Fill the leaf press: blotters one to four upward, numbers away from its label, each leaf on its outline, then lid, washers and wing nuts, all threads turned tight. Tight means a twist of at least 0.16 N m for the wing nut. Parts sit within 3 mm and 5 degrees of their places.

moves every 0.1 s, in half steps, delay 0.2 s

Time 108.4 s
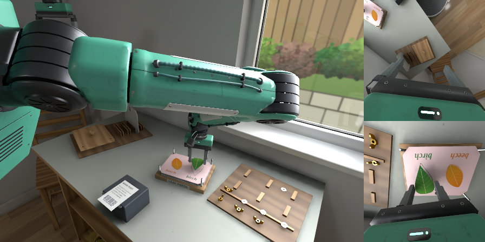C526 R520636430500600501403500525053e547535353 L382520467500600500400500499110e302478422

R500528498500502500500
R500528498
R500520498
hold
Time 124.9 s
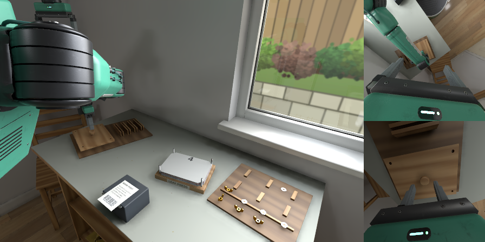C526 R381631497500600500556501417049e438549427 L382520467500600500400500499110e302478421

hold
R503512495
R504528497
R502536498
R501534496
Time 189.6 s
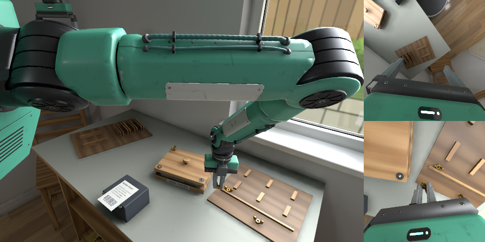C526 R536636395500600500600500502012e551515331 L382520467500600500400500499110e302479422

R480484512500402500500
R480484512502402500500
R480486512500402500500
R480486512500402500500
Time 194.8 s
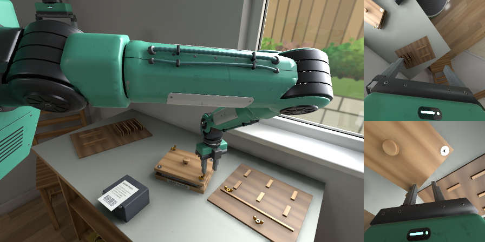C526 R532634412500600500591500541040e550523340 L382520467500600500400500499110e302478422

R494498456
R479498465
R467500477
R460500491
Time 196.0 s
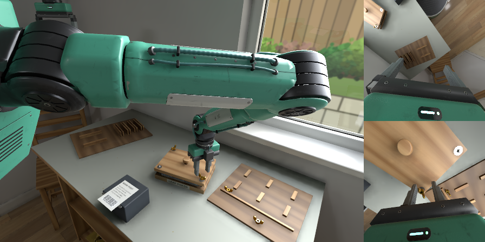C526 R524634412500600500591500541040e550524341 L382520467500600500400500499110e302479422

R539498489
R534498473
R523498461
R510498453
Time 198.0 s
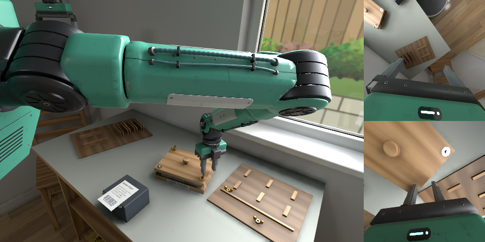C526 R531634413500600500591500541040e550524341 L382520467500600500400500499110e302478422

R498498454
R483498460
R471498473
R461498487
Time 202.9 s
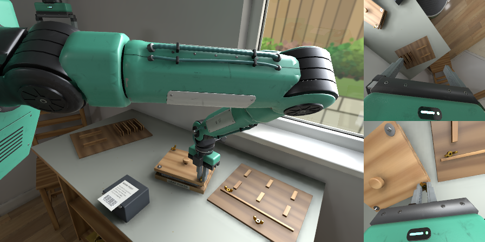C526 R523637405500600500573500432014e551522339 L382520467500600500400500499110e302479422

R498498498500526500500
R498498498500520500500
hold
hold
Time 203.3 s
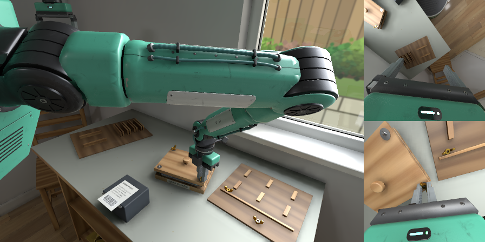C526 R523637405500600501565500424014e551523339 L382520467500600500400500499110e302479422

R498498498500514500500
R498498498500526500500
R498498498500522500500
R498498498500510500505
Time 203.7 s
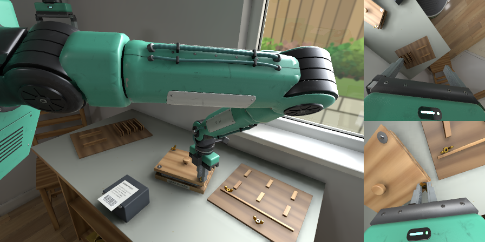C526 R523637405501600500560500420015e551523339 L382520467500600500400500499110e302479422

hold
hold
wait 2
R497498496500506502514
hold
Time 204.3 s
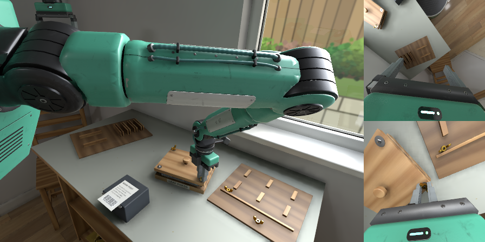C526 R523637405501600500556500417016e551523339 L382520467500600500400500499110e302479422

hold
hold
hold
hold
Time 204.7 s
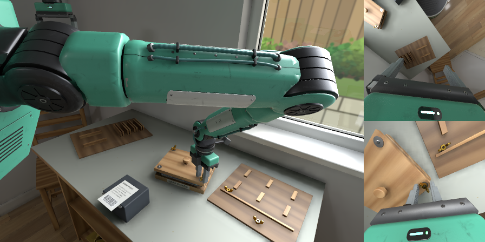C526 R523637405500600500554501416030e551522338 L382520467500600500400500499110e302479422

R498472498
R498444498
R500418498500498498500
R503406493500492498500
R520412478500472500500
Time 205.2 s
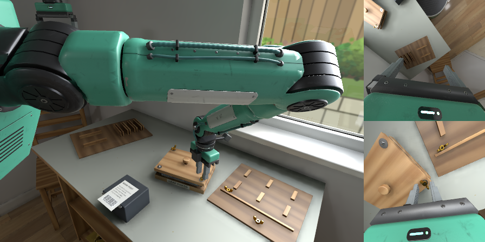C526 R523631405500600501554501416030e551519337 L382520467500600500400500499110e302478422

R542430462500452500500
R561458446500442500500
R572486436500438502500
R575506433500438502500e488458468
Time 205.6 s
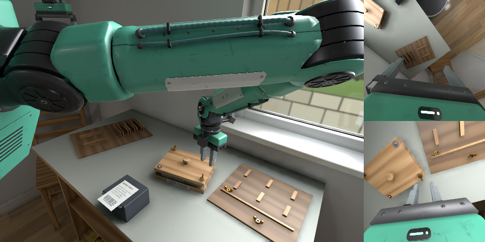C526 R528613401501600501570500428030e550505327 L382520467500600500400500499110e302479422

R574518436500438500500e491474475
R572530438500438498500
R568540439500438498500
R565550441500438500500
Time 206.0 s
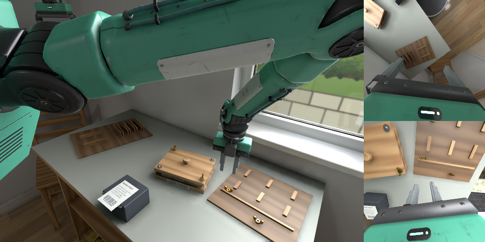C526 R544613387500600501594500467030e547494320 L382520467500600500400500499110e302479422

R561558446500438500500
R553566454502438500500
R545570459502440500500
R533562470500450498500
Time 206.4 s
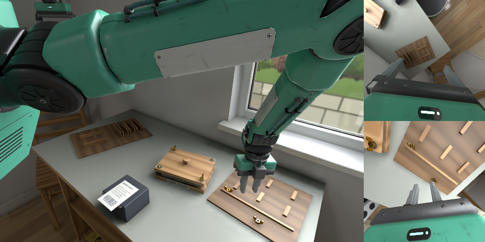C526 R559624375500600500599500513030e547495320 L382520467500600500400500499110e302479422

R519546480500464498500
R506522489500482498500
R501504496
hold
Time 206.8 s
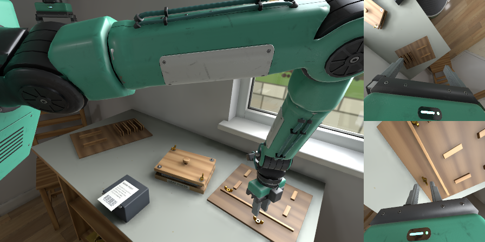C526 R567638368501600500587499549030e549503324 L382520467500600500400500499110e302479422

R498498498500500500500
hold
hold
R498496498
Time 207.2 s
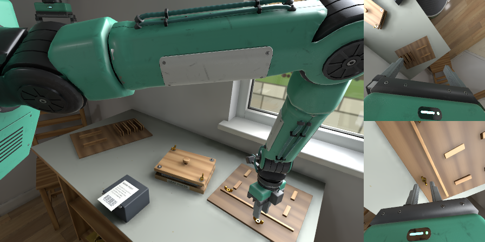C526 R568639368501600500586499551030e550503325 L382520467500600500400500499110e302479422

Re501508492
Re500516480
hold
Re499512486
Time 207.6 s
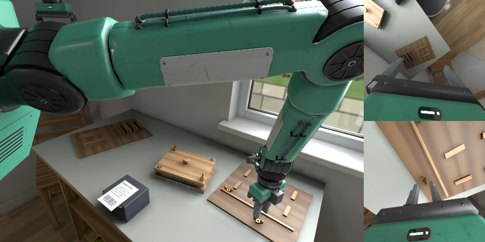C526 R568639368501600500586499550030e550504324 L382520467500600500400500499110e302479422

Re499514484
Re499514484
Re501518482
R498496500e499514484
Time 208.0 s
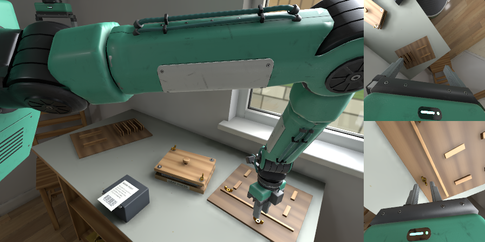C526 R567639368501600500586499550030e549506320 L382520467500600500400500499110e302479422

Re499518486
Re498522480
R500496500e499518482
Re497516482
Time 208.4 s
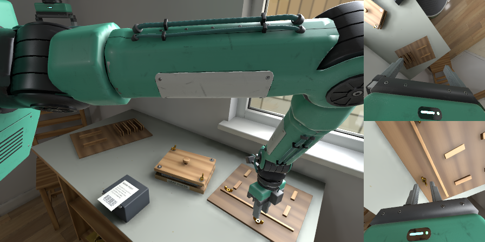C526 R567639367501600500586499550030e549509315 L382520467500600499400500499110e302479422

R500496498e496516480
Re496522478 Le507504503
R498496500e497520482 Le505500505
Re499514492
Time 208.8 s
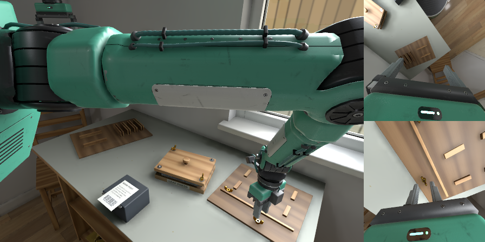C526 R568639367501600500586499550030e548513310 L382520467500600500400500499110e302479421

hold
hold
hold
hold
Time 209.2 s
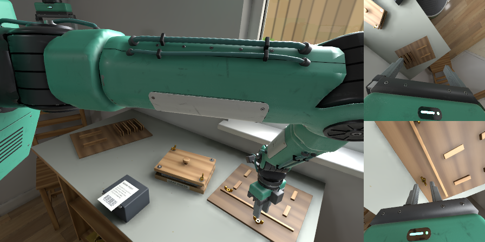C526 R568639368501600500587499550030e548516307 L382520467500600500400500499110e302479422

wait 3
R497516496500498500500e507500527
R495534497e509496551
R496538499e512500553
R496530499e507504548
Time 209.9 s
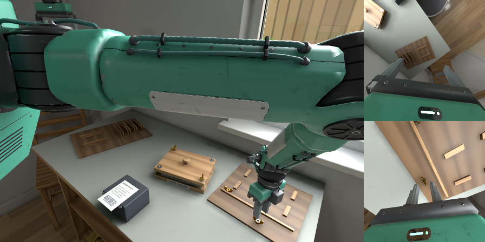C526 R567641367501600500586500551030e548516309 L382520466500600500400500499110e302479422

R500520498e505502540
R497516496e503502530
Re501502518
R498500498
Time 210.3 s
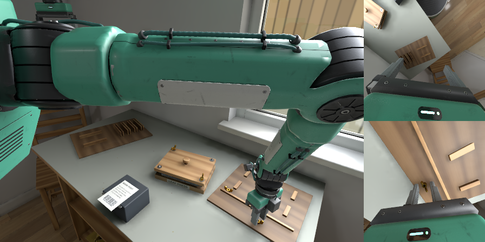C526 R567648367501600500586500551030e550515319 L382520467500600500400500499110e302479422

hold
hold
R500498498500498500470
hold
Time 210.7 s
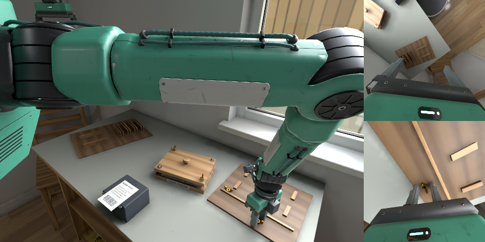C526 R567649368501600500586499551030e550515321 L382520467500600500400500499110e302479422

hold
hold
hold
hold
R494472499500498500500e497488486
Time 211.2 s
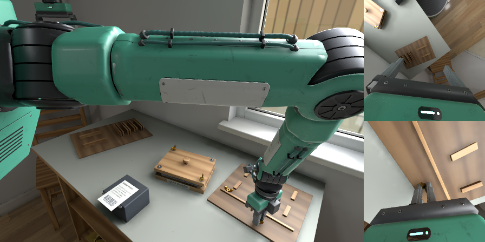C526 R567650367501600500586500552012e550515321 L382520467500600500400500499110e302479422

R485448505500490500500e494476469
R461442519502470500500e495480470
R437446536500448500500
R423452547500438500500
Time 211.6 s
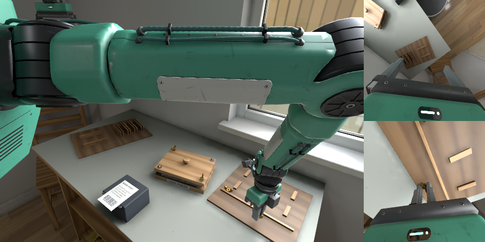C526 R565643369501600500582499557012e550513317 L382520467500600500400500499110e302479422

R418462550500436500500
R416468552500436500500
R416472552500436502500
R416472550500436502500
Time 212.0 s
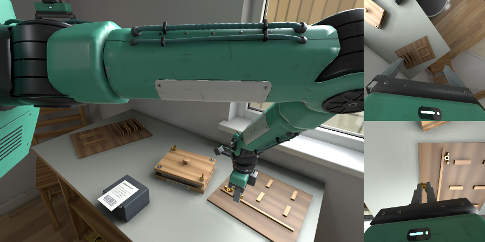C526 R548633380501600500547499588012e549510315 L382520467500600500400500499110e302479422

R416474550500436500500
R414476550500436500500
R412478553500436500500
R414482552500438500500
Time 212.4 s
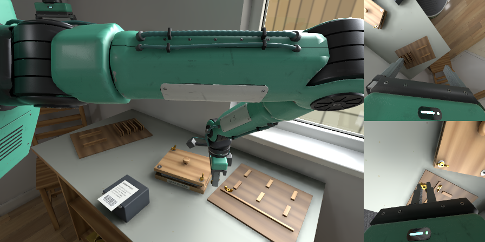C526 R530628392501600500500500600012e550513322 L382520467500600500400500499110e302479422

R414484552500436500500
R414486552500436502500
R412488553502436502500
R414494552502438500500
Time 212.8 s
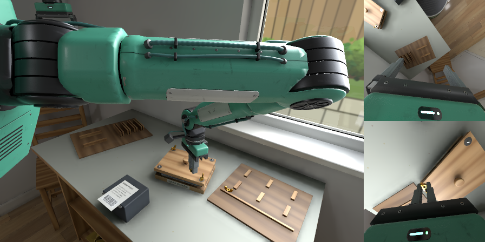C526 R511625404501600500452500588012e551518335 L382520467500600500400500499110e302479422

R412500553500438500500
R414506552500436500500e477530598
R418514550502438500500
R436518538502450500500
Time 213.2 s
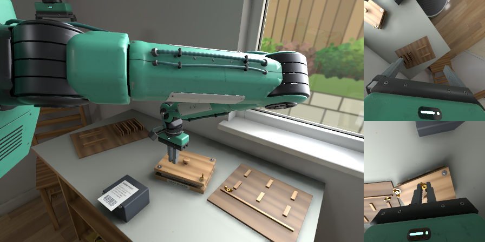C526 R492624416500600500417500556012e549526352 L382520467500600500400500499110e302479422

R454518525500466500500
R476510511500482500500
hold
hold
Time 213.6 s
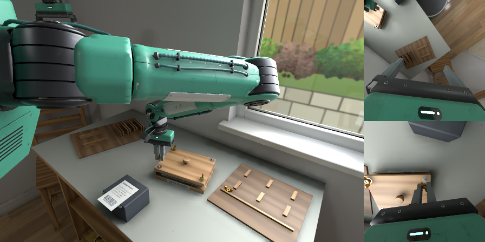C526 R480628425500600501403500525012e543531369 L382520467500600500400500499110e302479422

hold
hold
hold
R498516498
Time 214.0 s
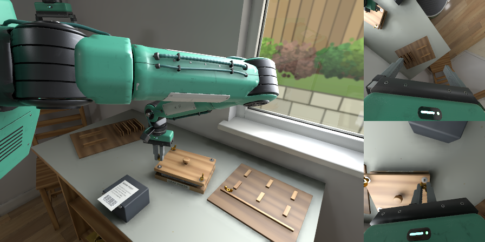C526 R480629424500600501403500524012e543531370 L382520466500600500400500499110e302479422

R498532498
R498532498
R500522498
R498516498
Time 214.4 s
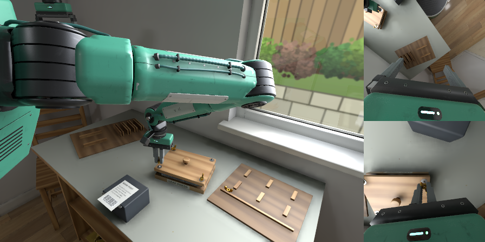C526 R480633424500600501403500524012e542533371 L382520467500600500400500499110e302479422

R497512496500508500500
R498506498500548500500
R500502498500592500500
R500502498500612500500e500510498
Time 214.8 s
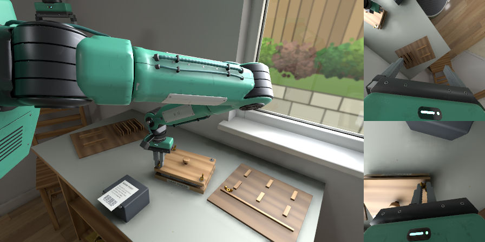C526 R480636424500600501405500531012e541535372 L382520466500600500400500499110e302479422

R500502498500616500500
R500502498500616500500
R500502498500616500500
R498502498500616500500e498508500
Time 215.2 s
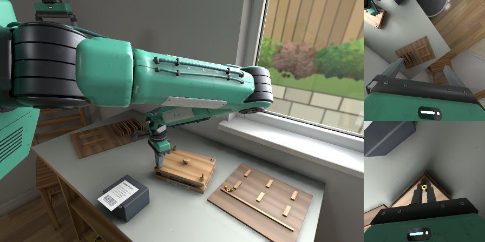C526 R480636424500600500459500591012e541537371 L382520467500600500400500499110e302479422

R498502498500616500500
R498502498500616500500
R497502496500608500500
R497502496500568500500
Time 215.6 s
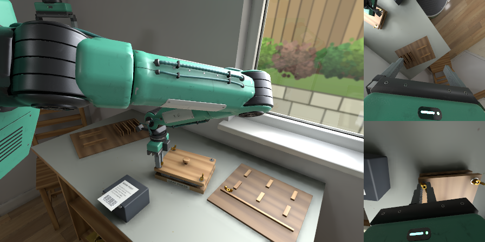C526 R480636424500600500543500590012e541539370 L382520466500600500400500499110e302479422

hold
hold
hold
R498502498500500500527
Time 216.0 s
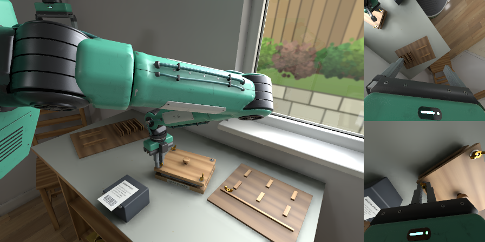C526 R480636424500600500575500566012e541540369 L382520467500600500400500499110e302479422

hold
R498502498
hold
R502490487
R507478470
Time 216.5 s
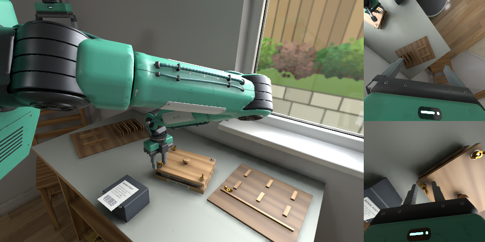C526 R480637424500600500575500566039e541541369 L382520467500600500400500499110e302479422

R505478458
R494488458
R480496467
R469498477
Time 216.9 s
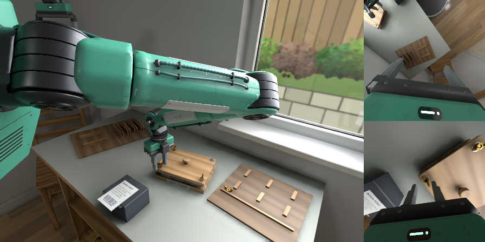C526 R481634419500600500575500566039e543538365 L382520467500600500400500499110e302479422

R460498491e489510526
R456498506
R461498521
R469498532
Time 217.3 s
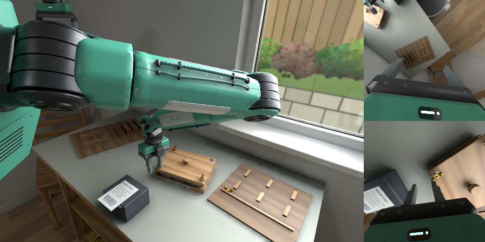C526 R475634415500600500575499566039e543539366 L382520467500600500400500499110e302479422

R483498540
R499498539
R516498530
R528498521
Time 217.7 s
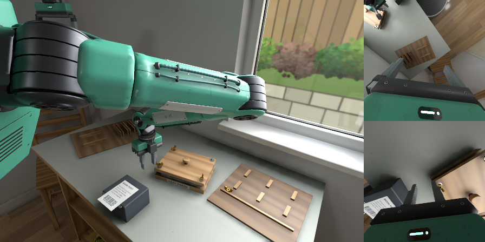C526 R469634421500600500575500566039e539542373 L382520467500600500400500499110e302479422

R536498508
R539498489
R536498475
R528498464
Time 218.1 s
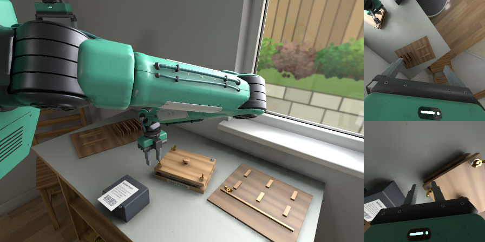C526 R475634426500600500575500566039e540541372 L382520467500600500400500499110e302479422

R516500456
R498500456
R481498463
R471498475
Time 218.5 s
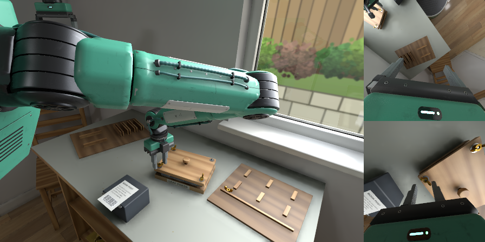C526 R481634420500600500575500566040e543538365 L382520467500600500400500499110e302479422

R461498489
R456498504e484514535
R459498520
R467498532
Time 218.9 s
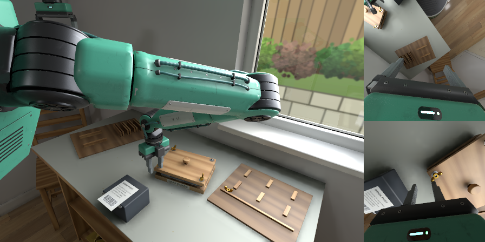C526 R476634415500600500575499566039e543539365 L382520467500600500400500499110e302479422

R481498538
R499498537
R514498532
R525498524
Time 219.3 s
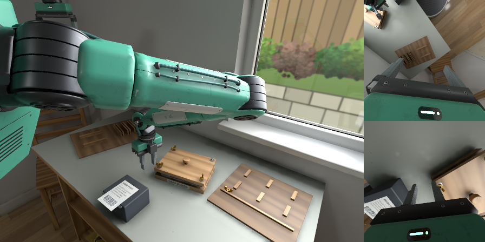C526 R469634421500600500575500566039e539542373 L382520467500600500400500499110e302479422

R534498510
R539498491
R536498477
R530498466
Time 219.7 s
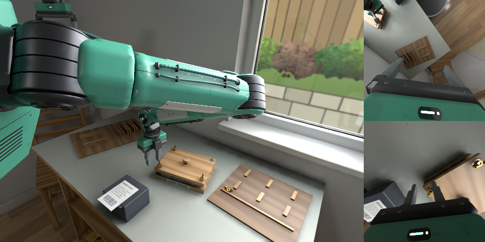C526 R474634426500600500575500566039e540541372 L382520467500600500400500499110e302479422

R519498458
R500498455
R483498462
R473498472
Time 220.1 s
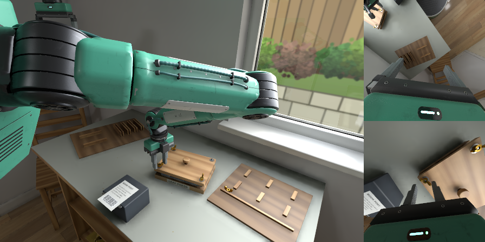C526 R481634420500600500575500566040e543538365 L382520467500600500400500499110e302479422

R463498484
R457498500
R459498518e481516540
R465498531e479514542
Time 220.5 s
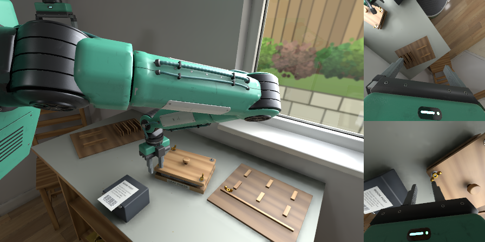C526 R476634415500600500575499566039e543539365 L382520467500600500400500499110e302479422

R477498539e482512536
R495498540e486508525
R512498534e494498513
R523498524
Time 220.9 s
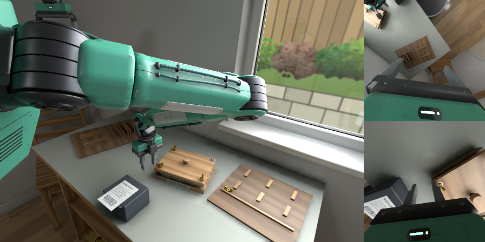C526 R469635421500600500575500566039e539542373 L382520467500600500400500499110e302479422

R533498512
R538498495
R537498479
R532498466
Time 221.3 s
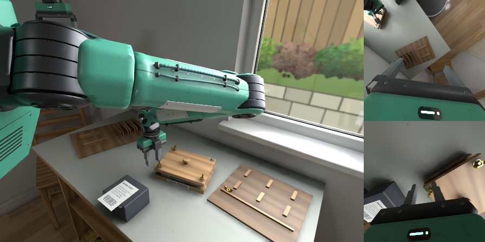C526 R474635426500600500575500566039e539541373 L382520467500600500400500499110e302479422

R521498458
R504498457
R487500462
R474498470
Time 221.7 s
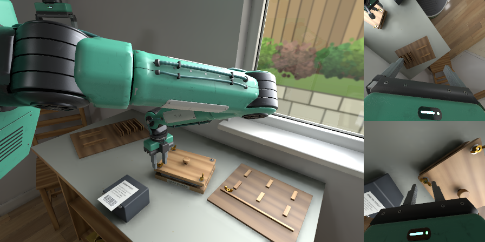C526 R481634421500600500575500566039e543538366 L382520467500600500400500499110e302479422

R464498482
R457498498
R460498513
R471498528
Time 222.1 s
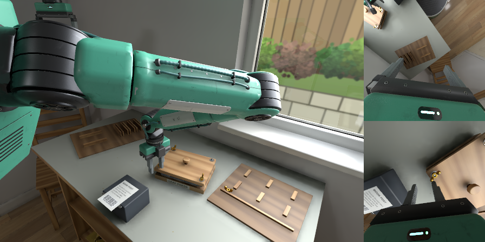C526 R477635415501600500575499566039e543539365 L382520467500600500400500499110e302479422

R481492528
R492478512
R504474501
R517484503
